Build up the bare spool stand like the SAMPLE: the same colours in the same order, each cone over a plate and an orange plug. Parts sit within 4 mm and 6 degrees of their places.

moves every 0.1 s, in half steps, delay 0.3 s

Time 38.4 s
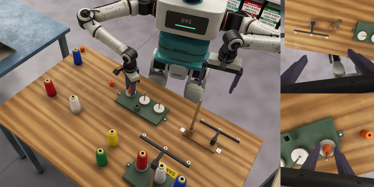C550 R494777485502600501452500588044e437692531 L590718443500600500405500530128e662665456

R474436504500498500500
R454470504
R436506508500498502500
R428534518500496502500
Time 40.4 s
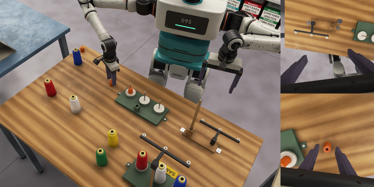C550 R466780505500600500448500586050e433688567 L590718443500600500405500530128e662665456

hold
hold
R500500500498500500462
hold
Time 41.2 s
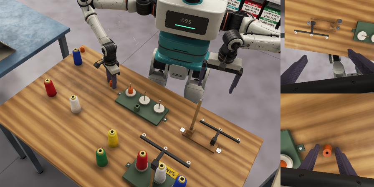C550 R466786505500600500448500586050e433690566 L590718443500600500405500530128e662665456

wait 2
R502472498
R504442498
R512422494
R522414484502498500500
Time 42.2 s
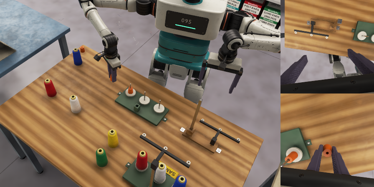C550 R469770503500600499448501585027e433687567 L590718443500600500405500530128e662665456

R578468445500496500500
R582476441e521482386
R582482441500498498500
R582488441
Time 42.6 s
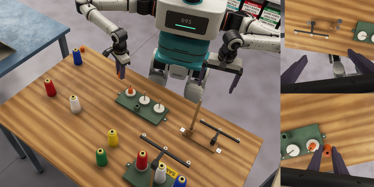C550 R482756493499600500447500585027e432684549 L590718443500600500405500530128e662665456

R580500443498498498500
R574510446
R554524462498498500500
R532532478
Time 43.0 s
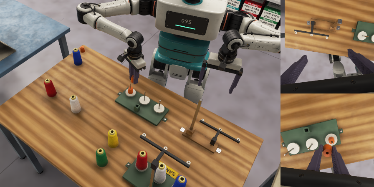C550 R501751480499600501445499584027e440681523 L590718443500600500405500530128e662665456

R514522490
hold
R500500500
hold
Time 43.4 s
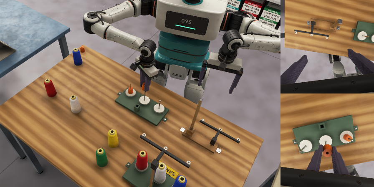C550 R513756472499600500444499583027e449683509 L590718442500600500405500530128e662665456

R500502500
R500508500502500498500
R500516500502500496500
R500520500502500496500
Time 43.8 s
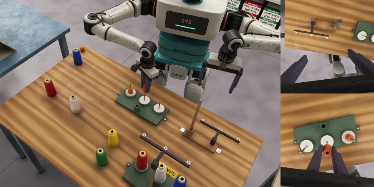C550 R514757472499600500444500583027e449684509 L590718443500600500405500530128e662665456

R500524500
R500536500
R500550500
R500560500
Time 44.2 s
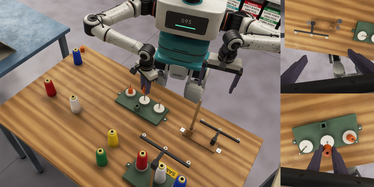C550 R514760472502600501444500583027e448686509 L590718443500600500405500530128e662665456

R500562500
R500548500
R500530500e502504498
R500512500e502498498
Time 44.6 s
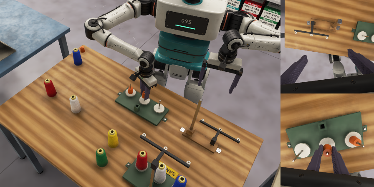C550 R514772472502600502444500583027e449691509 L590718443500600500405500530128e662665456

R500502500
hold
hold
R500500500500500500517
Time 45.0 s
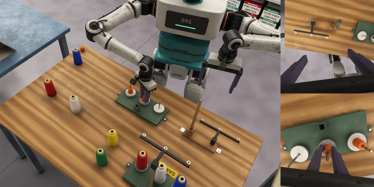C550 R514778472502600501444500583027e450693509 L590718443500600500405500530128e662665456

hold
hold
hold
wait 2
R500486500
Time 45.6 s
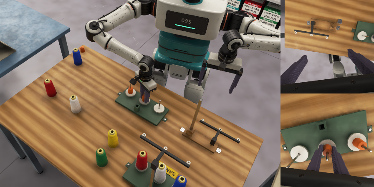C550 R514778472502600501444500583035e450694509 L590718443500600500405500530128e662665456

R500458500
R498434498500500500524
R492422494
R474430486500502500500
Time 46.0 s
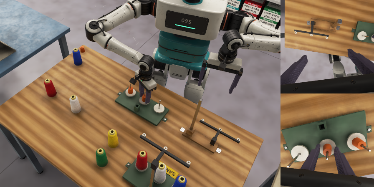C550 R514775472502600501444500583044e449693509 L590718442500600500405500530128e662665456

R446446470
R424464460502504500500
R412478459
R404484467500504502500
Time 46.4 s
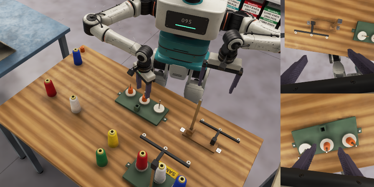C550 R509760469502600500445501583068e447686511 L590718443500600500405500530128e662665456

R398486475498506502500
R398486483498506502500
R398486489500506502500
R396484493500506502500e484490538
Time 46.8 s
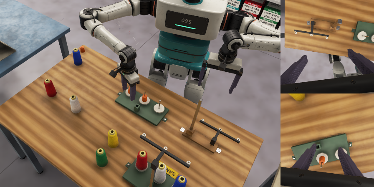C550 R490755461502600501447500585068e443683518 L590718442500600500405500530128e662665456

R396484497500506502500e486488536
R396486499500506502500
R396488499500506502500
R396488499498506502500
